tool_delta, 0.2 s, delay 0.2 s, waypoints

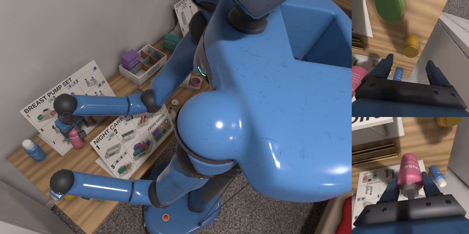R -348 880 483, -19 98 11, -59 -2 -81, 56. L -342 961 265, -28 94 18, -54 0 -84, 84. Base. Camera 1131, 9 83 55, 99 -10 0

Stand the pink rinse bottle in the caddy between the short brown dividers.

R461410464493492501494 L483503554502491505500 B500500500
